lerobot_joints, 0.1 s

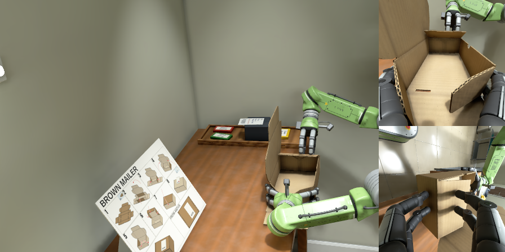R joints 13 -11 65 54 105 -140 -32, 512 -110 855, 5 74 -67, -2 67 74, 51, tips 18 -33 147, 18 34 146, -18 33 146, -18 -33 147. L joints 18 14 31 37 123 -132 36, 546 98 807, 2 -98 -21, -100 -2 0, 126, tips 18 86 137, 18 -85 140, -18 -82 140, -18 87 138. Torso joints 611. Base. Camera 374 1415 1638, 34 -86 -38, -94 -32 -12
{"right_j1.pos": 13.3, "right_j2.pos": -10.5, "right_j3.pos": 65.2, "right_j4.pos": 53.7, "right_j5.pos": 104.5, "right_j6.pos": -140.0, "right_j7.pos": -32.3, "right_grip.pos": 40, "right_thumb_x.pos": 18.0, "right_thumb_y.pos": -33.0, "right_thumb_z.pos": 146.6, "right_index_x.pos": 18.4, "right_index_y.pos": 33.5, "right_index_z.pos": 146.3, "right_middle_x.pos": -18.4, "right_middle_y.pos": 33.4, "right_middle_z.pos": 146.2, "right_ring_x.pos": -18.4, "right_ring_y.pos": -32.9, "right_ring_z.pos": 146.5, "left_j1.pos": 17.6, "left_j2.pos": 14.4, "left_j3.pos": 30.5, "left_j4.pos": 37.0, "left_j5.pos": 123.3, "left_j6.pos": -131.6, "left_j7.pos": 36.1, "left_grip.pos": 100, "left_thumb_x.pos": 18.0, "left_thumb_y.pos": 86.3, "left_thumb_z.pos": 136.8, "left_index_x.pos": 18.4, "left_index_y.pos": -84.6, "left_index_z.pos": 140.3, "left_middle_x.pos": -18.4, "left_middle_y.pos": -82.3, "left_middle_z.pos": 140.1, "left_ring_x.pos": -18.4, "left_ring_y.pos": 86.8, "left_ring_z.pos": 137.8, "t1.pos": 610.6, "forward.pos": 0.0, "left.pos": 0.0, "turn_left.pos": 0.0}

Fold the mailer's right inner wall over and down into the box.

{"right_j1.pos": 8.9, "right_j2.pos": -12.6, "right_j3.pos": 66.7, "right_j4.pos": 58.8, "right_j5.pos": 95.2, "right_j6.pos": -139.8, "right_j7.pos": -30.3, "right_grip.pos": 42, "right_thumb_x.pos": 18.1, "right_thumb_y.pos": -33.2, "right_thumb_z.pos": 146.7, "right_index_x.pos": 18.4, "right_index_y.pos": 35.6, "right_index_z.pos": 146.9, "right_middle_x.pos": -18.4, "right_middle_y.pos": 33.1, "right_middle_z.pos": 146.2, "right_ring_x.pos": -18.4, "right_ring_y.pos": -33.2, "right_ring_z.pos": 146.1, "left_j1.pos": 17.5, "left_j2.pos": 14.1, "left_j3.pos": 30.6, "left_j4.pos": 37.3, "left_j5.pos": 123.1, "left_j6.pos": -131.0, "left_j7.pos": 36.0, "left_grip.pos": 100, "left_thumb_x.pos": 18.0, "left_thumb_y.pos": 86.1, "left_thumb_z.pos": 136.5, "left_index_x.pos": 18.4, "left_index_y.pos": -80.6, "left_index_z.pos": 142.9, "left_middle_x.pos": -18.4, "left_middle_y.pos": -72.1, "left_middle_z.pos": 144.3, "left_ring_x.pos": -18.4, "left_ring_y.pos": 73.3, "left_ring_z.pos": 143.9, "t1.pos": 610.5, "forward.pos": 0.0, "left.pos": 0.0, "turn_left.pos": 0.0}
